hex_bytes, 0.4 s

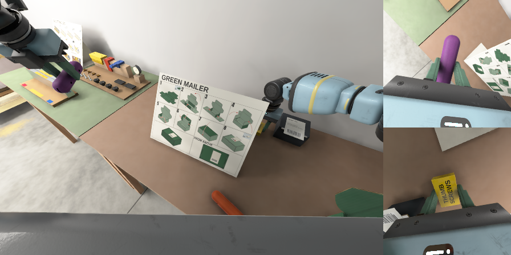R 316 500 449, 0 100 1, -82 0 57, 47. L -355 203 380, -3 91 40, 100 0 8, 33. Base. Camera 544, 0 75 66, 100 0 0

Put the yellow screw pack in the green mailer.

73179D4FA800800800979800800800800800800C73800800800
